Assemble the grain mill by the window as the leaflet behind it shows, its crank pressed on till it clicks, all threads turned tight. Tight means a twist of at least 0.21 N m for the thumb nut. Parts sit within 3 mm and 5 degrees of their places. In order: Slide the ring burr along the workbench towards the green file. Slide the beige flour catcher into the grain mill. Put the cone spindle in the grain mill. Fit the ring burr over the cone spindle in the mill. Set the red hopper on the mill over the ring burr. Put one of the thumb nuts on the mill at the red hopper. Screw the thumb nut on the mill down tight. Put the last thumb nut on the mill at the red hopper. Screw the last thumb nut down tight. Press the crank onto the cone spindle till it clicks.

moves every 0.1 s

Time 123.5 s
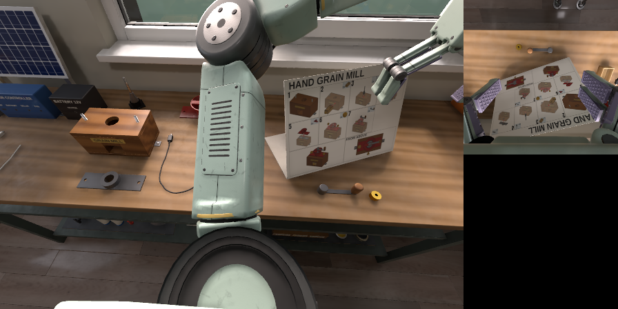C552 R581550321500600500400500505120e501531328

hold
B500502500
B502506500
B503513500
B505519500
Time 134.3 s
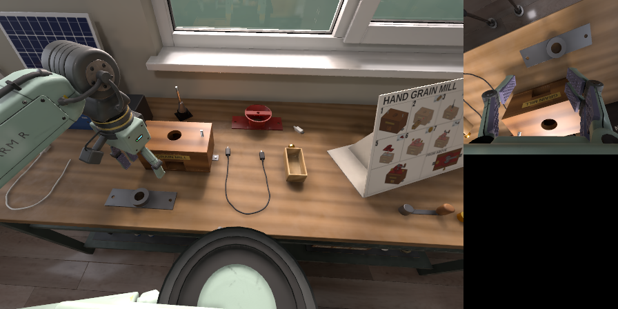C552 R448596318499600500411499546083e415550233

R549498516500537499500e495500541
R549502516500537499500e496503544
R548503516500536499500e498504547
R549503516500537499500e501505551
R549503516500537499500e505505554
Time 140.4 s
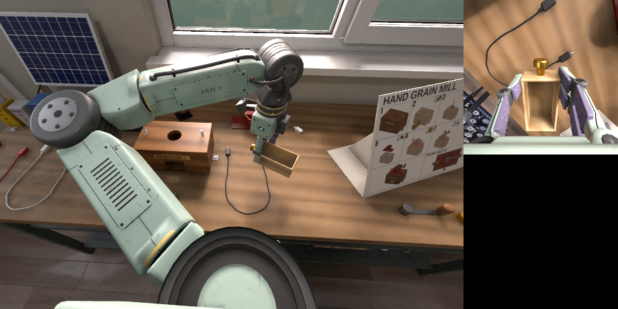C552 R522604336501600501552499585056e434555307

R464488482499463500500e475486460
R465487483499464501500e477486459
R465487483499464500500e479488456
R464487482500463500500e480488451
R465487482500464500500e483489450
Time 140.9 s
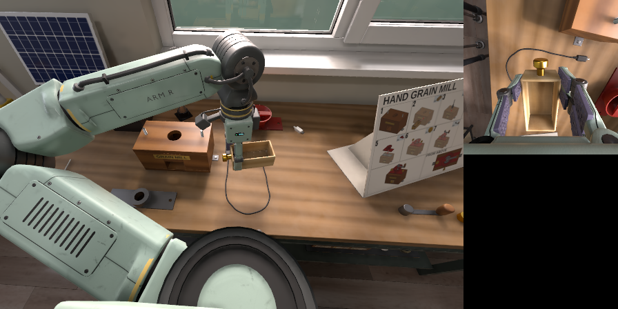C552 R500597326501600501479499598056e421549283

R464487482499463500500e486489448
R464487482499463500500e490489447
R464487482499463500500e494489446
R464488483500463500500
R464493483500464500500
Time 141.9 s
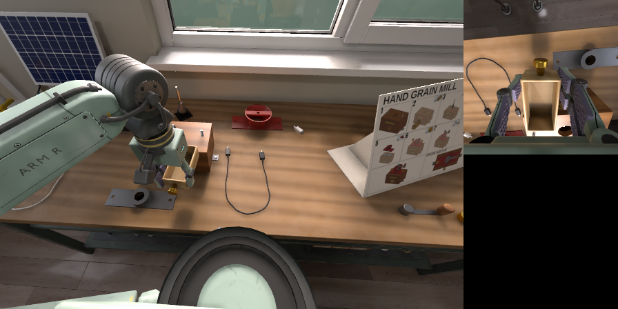C552 R466600308500600501401500512056e417546232

R494543497500493501500e495515493
R497541498501497501500e496515498
R499532499
R500522499
R500509500
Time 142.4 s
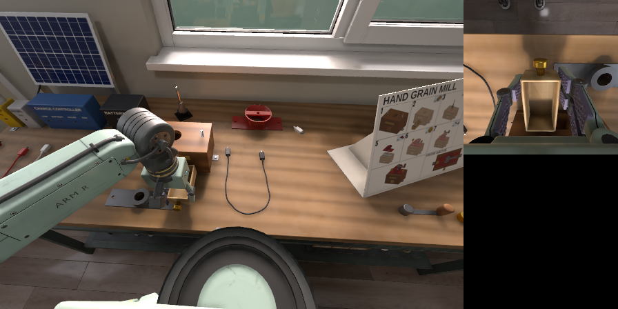C552 R464619307500600501400500505056e415553231

R500502501
hold
hold
R496500501498499500500
R490500503496497500500
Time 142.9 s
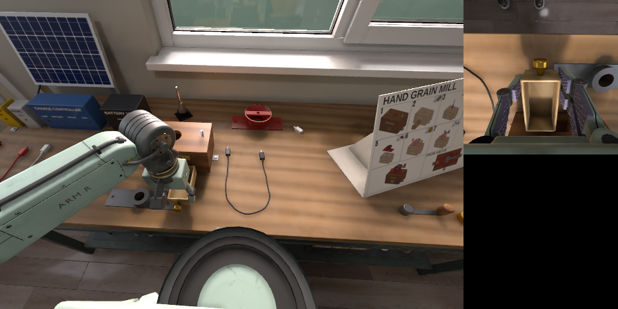C552 R463620307500600500400500504056e415553231

R483501506494496500500
R478501507492495500500
R482501508493496500500
R490500508496497501500e500493513
R496500507
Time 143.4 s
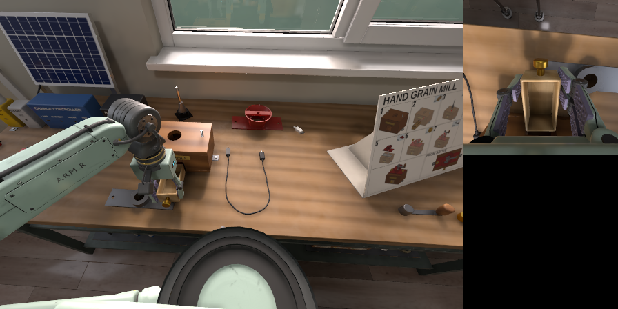C552 R455621311500599489400500497056e414552238

R500499505
R501498503
R502498502
R501499503501501500500
R500500503502502500500
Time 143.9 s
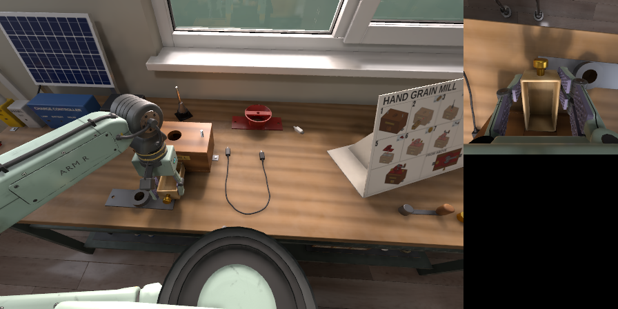C552 R455620313500599489400499497056e414551240

R499502504503502500500
R498503504504502500500
R497504503505503500500
R497504503506504500500
R497504503505504500500
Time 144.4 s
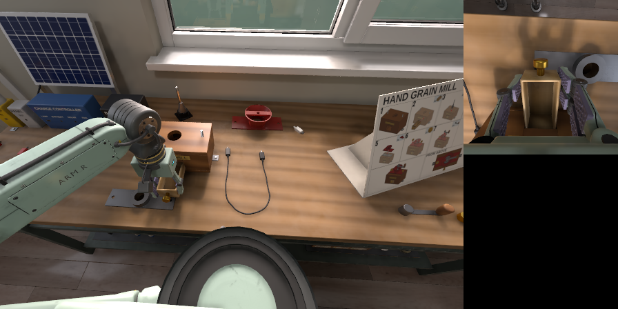C552 R454622315499600497400500502056e414554236

R497504503505503500500
hold
R499501500501501500500
R500500500
hold
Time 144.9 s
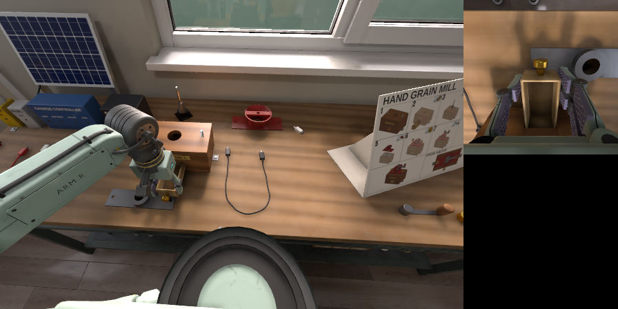C552 R453623316499600501400499506056e414556234

R500499501
R501500507
R501500514
R501501523e498498526
R501501528e498497529
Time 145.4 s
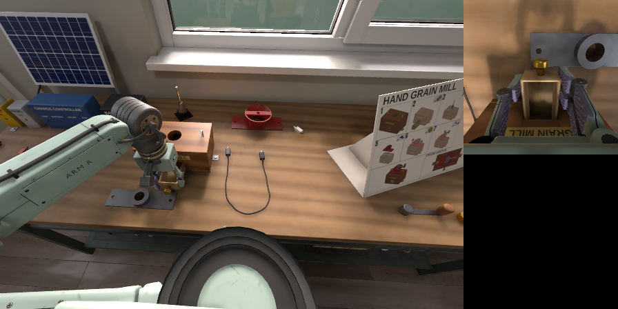C552 R453623323500600500400499506056e413556241

R501500526
R501500520500500500510
R501500510
hold
hold
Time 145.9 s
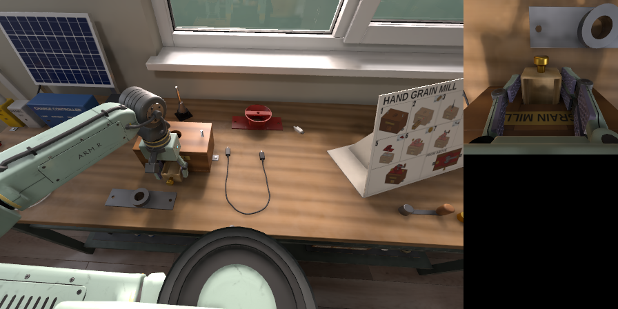C552 R454623330500600500400500506066e413556250

R500500499
R500500493
R499500484
R498500473
R498500467500499499464e504497465
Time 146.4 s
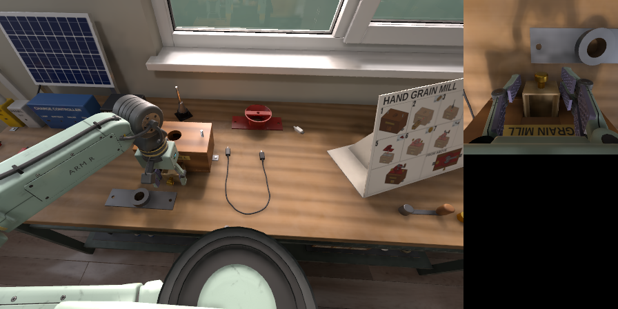C552 R453623321500600501400500505066e413556243

R500500471e505497471
R504500480499500500500
R509500489
R513500497
R511500509
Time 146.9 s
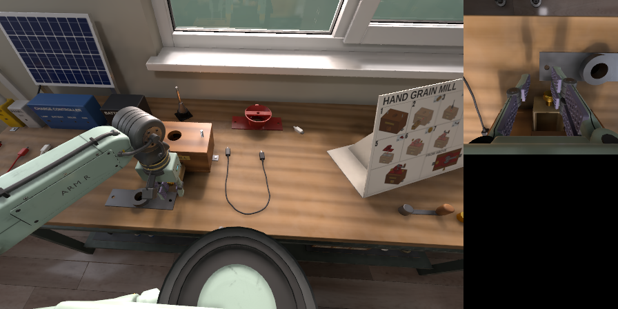C552 R457623314500600500400500505031e414555235

R507500519
R504500525
R502500526
R501500519
R500500512
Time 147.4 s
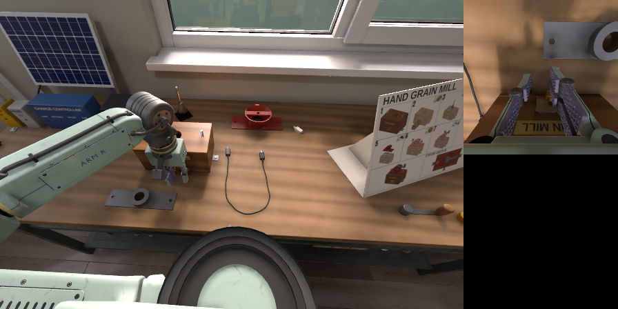C552 R459623326500600499400500505030e413556248

R500500505e501497504
hold
hold
hold
R500494498
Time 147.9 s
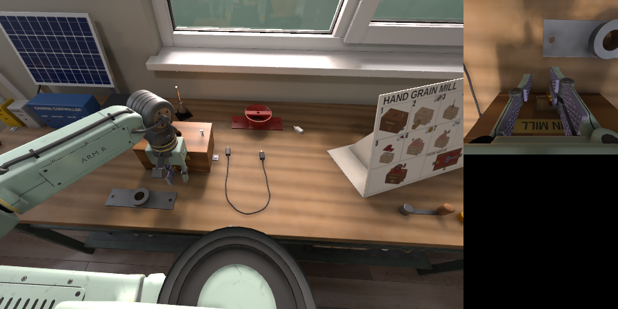C552 R459623326500600499400500505030e413554249

R500487494500500500500
R500475493
R500465496
R499457501500499500500e506479497
R499454507500496500514e507476503
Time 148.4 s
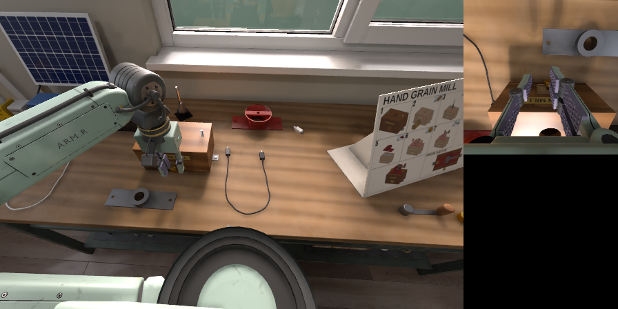C552 R459606325500600500400500503030e415548246

R498461519500491500500e507478515
R496474532499487500500e506485528
R494485544499482500500e503499542
R494492550500479500500e503504545
R494495553501478500500e508498545
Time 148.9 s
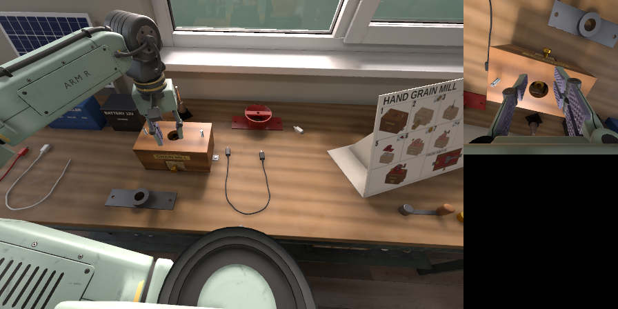C552 R456595345500600499404500473044e417543262

R494495552501478500500e512493542
R494494553501478501500e515494543
R493494554501478501500e518495543
R493495553501478501500e520497542
R493495554501477501500e522499543
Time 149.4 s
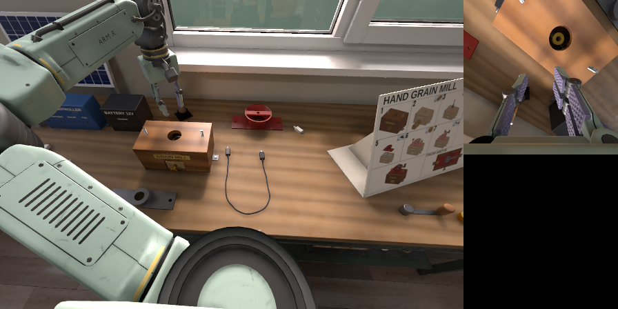C552 R453591374501600498422500437044e426540286

R493495553501478501500e525501543
R493494554502478501500e529502545
R493495553502478501500e532506544
R494495551501479501500e538509545
R494499543501482501500e537509539
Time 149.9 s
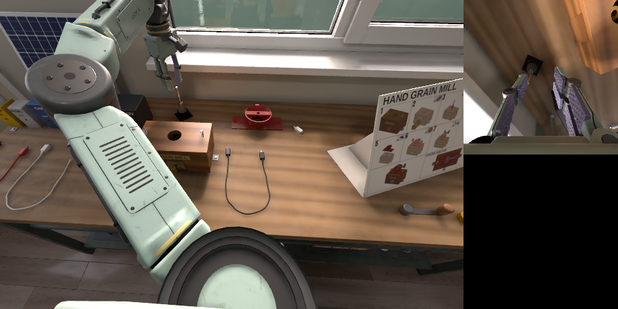C552 R449588399501600499450500413044e443543311

R496503531501487501500
R497508518501492501500
R498512508
R498510503501499501500
hold
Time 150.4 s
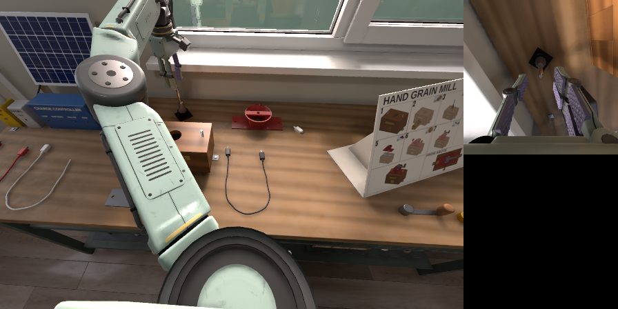C552 R448592408500600499462500407044e451547320

R500500500
hold
hold
R499505500
R499511500
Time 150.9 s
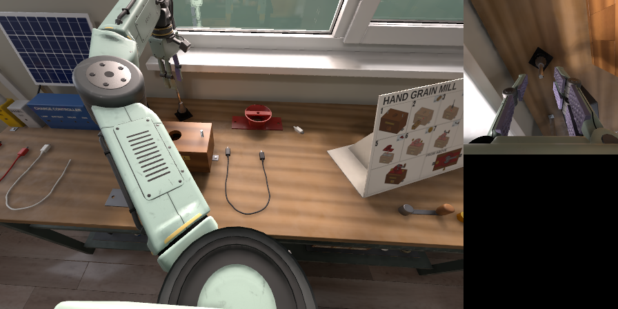C552 R448594408500600500462500407044e451547319

R499519500
R500526500
R500529500
R500526500e494507498
R500519500e496505498
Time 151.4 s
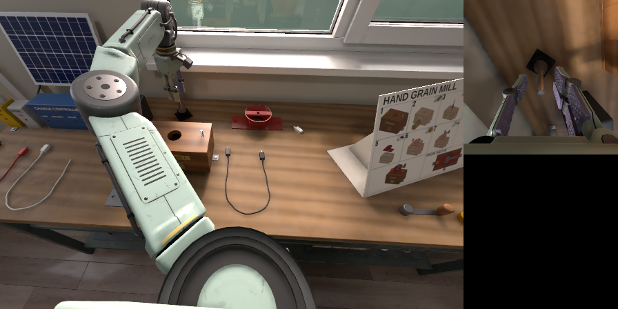C552 R448606408500600500462500408044e447552318

R500511500
R500505500
R500502500
hold
R500500500500500500460
R500500500500500500460
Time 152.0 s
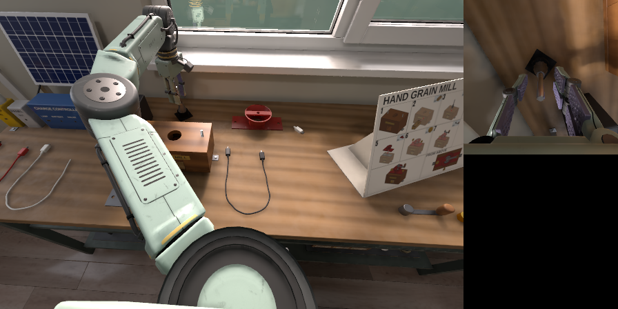C552 R448609408500600500462500407044e446554318

R500500500500500500460
R500500500500500500461
hold
hold
hold
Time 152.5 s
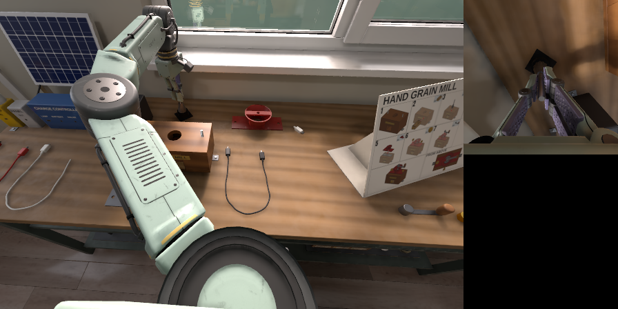C552 R448609408500600500462500407008e446554318

hold
hold
hold
hold
hold
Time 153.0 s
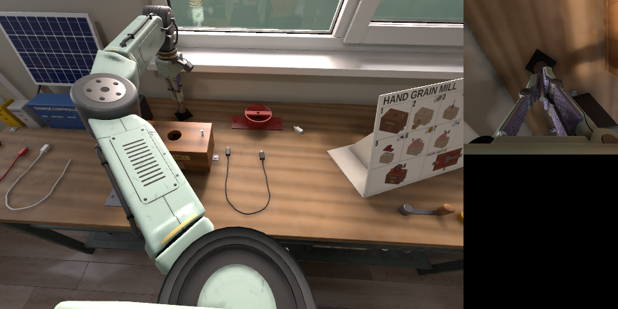C552 R448609408500600500462500407007e446554318

hold
hold
R500493500
R500485500
R500471499
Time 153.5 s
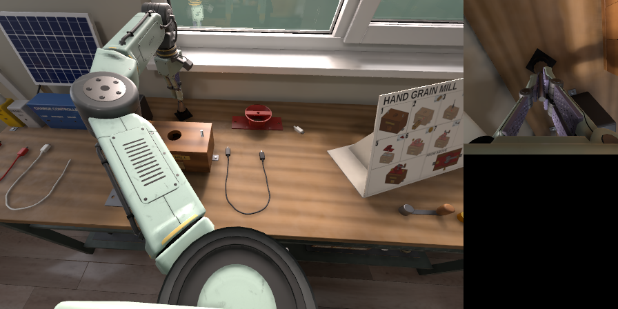C552 R448606408500600500462500407007e447553318

R501460496500501500500
R502455487500502500500e500475491
R503457477500505500500
R503466465500507500500
R504475456500509500500
